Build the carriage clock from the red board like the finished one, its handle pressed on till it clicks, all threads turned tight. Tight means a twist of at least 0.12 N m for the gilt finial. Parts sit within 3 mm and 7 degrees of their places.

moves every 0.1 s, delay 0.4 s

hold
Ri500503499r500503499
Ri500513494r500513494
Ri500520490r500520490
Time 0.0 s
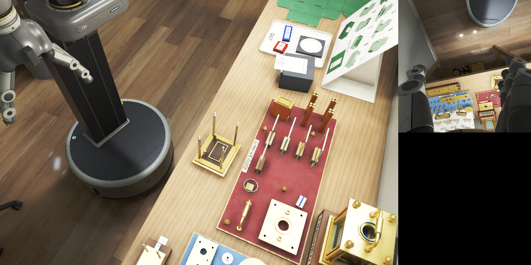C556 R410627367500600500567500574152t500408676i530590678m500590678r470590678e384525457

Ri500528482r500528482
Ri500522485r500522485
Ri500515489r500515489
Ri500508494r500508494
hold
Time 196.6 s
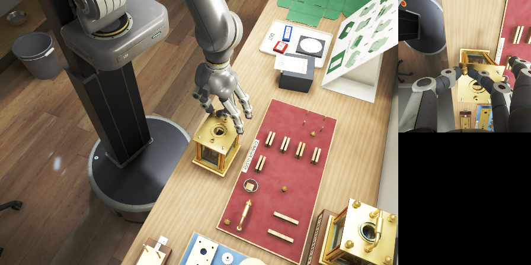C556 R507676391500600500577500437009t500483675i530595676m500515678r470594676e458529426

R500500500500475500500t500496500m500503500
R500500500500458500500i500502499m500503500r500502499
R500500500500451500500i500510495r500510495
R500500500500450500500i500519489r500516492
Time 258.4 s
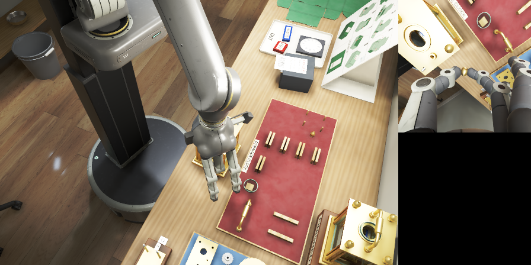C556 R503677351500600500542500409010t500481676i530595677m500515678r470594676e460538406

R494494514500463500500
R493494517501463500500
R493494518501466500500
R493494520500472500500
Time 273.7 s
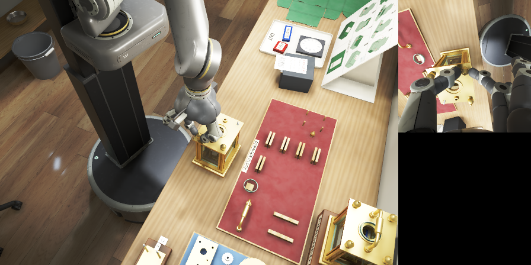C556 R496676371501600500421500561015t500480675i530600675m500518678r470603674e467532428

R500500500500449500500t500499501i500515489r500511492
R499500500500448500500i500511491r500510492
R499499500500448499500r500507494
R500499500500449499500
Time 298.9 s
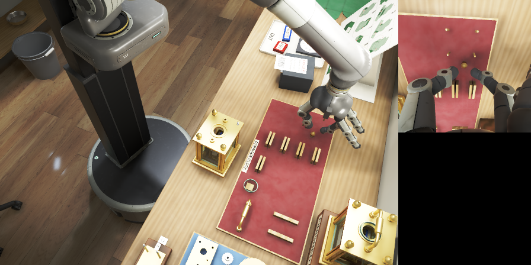C556 R590701393501600500591500458024t500475675i530625657m500523678r470623659e508579411

R500514500
R500511500
R500506500
R500503500
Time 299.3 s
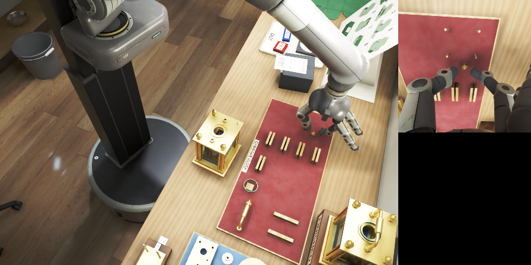C556 R590706393500600500590500457024t500475675i530625657m500523678r470623659e510582411

Rt500503500m500496500r500502498
Rt500504500m500495500
hold
Rt500504500m500495500
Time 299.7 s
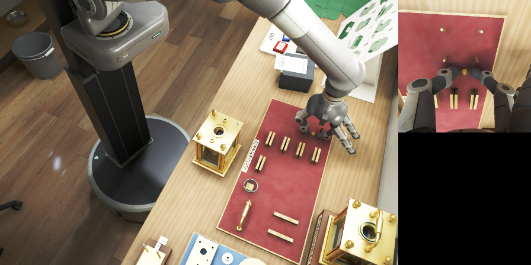C556 R590710393500600500590500457024t500475675i530625657m500523678r470623659e510584411

Rt500504500m500495500
Rm500495500
Rt500504500m500495500
Rt500501500m500497499
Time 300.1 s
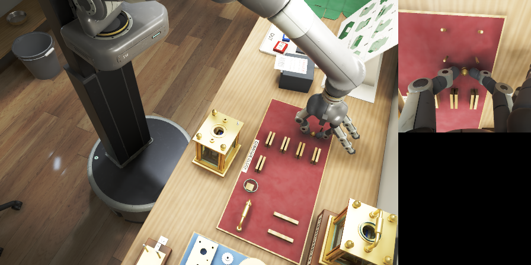C556 R590710393500600501590500457018t500477675i530625657m500519678r470622660e511584411

Rt500504499i500497503m500493497r500500499
Rt500507497i500493506m500489495r500496503
Ri500493506r500493506
R500501499t500508497i500492506m500489496r500493505
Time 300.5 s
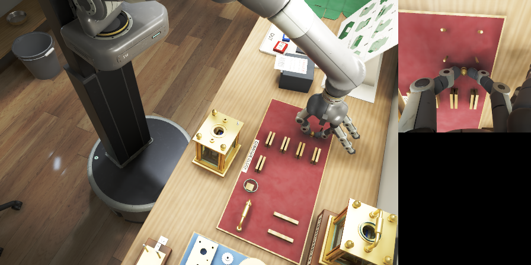C556 R590710393500600500590500457013t500479676i530625657m500515679r470622660e511584411

R500499499i500492506r500495504
R500497499i500492506r500496503
R500494500i500492505r500494504
R500492500i500492505r500497502
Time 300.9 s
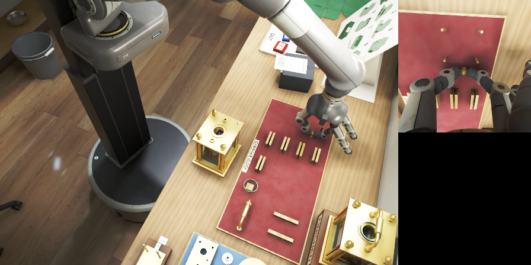C556 R590710393500600501590500457011t500480675i530618663m500514677r470613666e510585411

R500492500i500492505
R500491500i500492505r500499501
R499491500
R499492500500500501500
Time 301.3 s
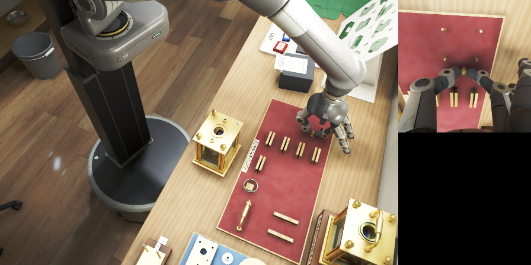C556 R590708393501600500590500457011t500480675i530607670m500514678r470607671e510583411

R500494500i500499500r500501499
hold
R500499500
Ri500497501r500497501
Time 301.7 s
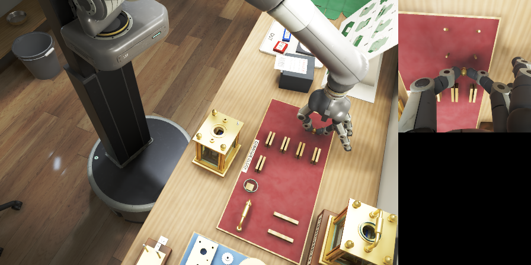C556 R590704393500600500590500457011t500480675i530600675m500514678r470607671e509581411

Rr500495503
R498499500
R490495499500497500500i500497501r500494503
R481490497500493500500r500497502
R474486495500485500500
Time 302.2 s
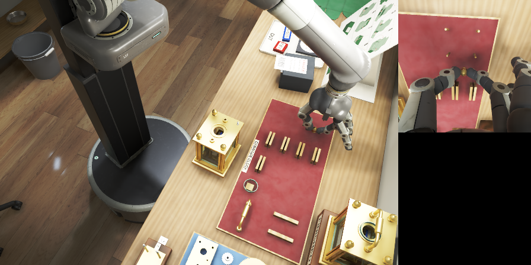C556 R590703393500600500590500457011t500480675i530598675m500514678r470606671e509581411

R471484495500476500500r500498501
R472485495500470500500r500500499e476477485
R474486496500465500500
R475487496500464501500r500499500
